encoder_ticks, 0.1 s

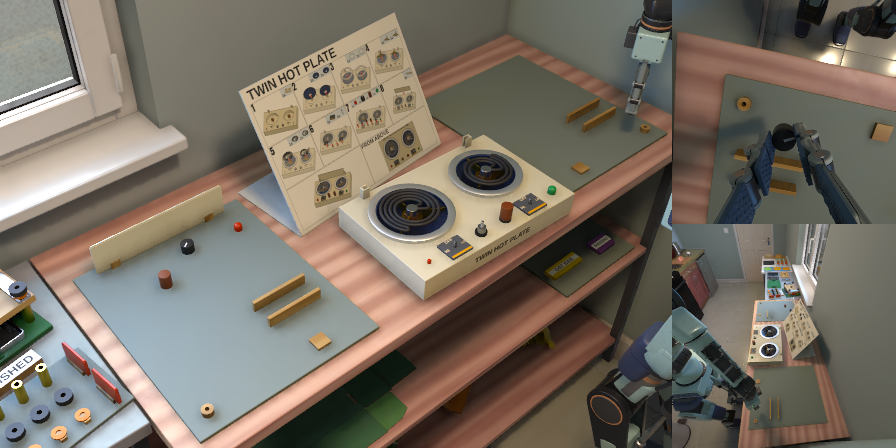R joints 10 24 -18 126 13 32 -64, 378 -165 113, 1 0 -100, -44 90 0, 25. Torso joints 439. Base. Camera -356 1274 1085, 58 -47 -67, -64 -77 -1
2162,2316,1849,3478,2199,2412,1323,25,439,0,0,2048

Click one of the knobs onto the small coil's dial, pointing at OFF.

2140,2265,1827,3462,2163,2481,1355,1,439,0,0,2048
